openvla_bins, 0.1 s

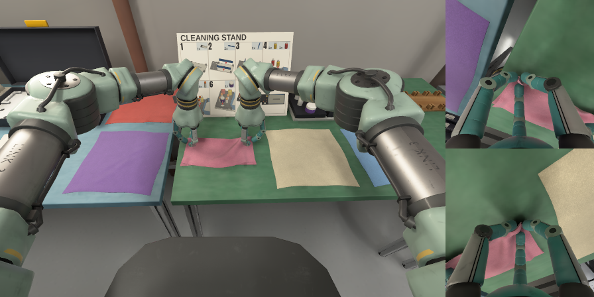R 95 -33 723, 8 67 73, 52 60 -61, 14, tips 0 -15 146, 12 7 147, -13 9 146. L -119 -31 721, -9 68 73, 48 -62 63, 11, tips 0 11 147, 11 -6 147, -14 -9 146. Base. Head 0 48. Camera 534, 0 -67 -75

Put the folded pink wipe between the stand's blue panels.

128 128 128 128 128 128 11 128 129 128 127 127 128 129 128 128 128 128 128 128 128 128 0 128 127 128 127 129 128 129 128 128 128 128 128 128 128
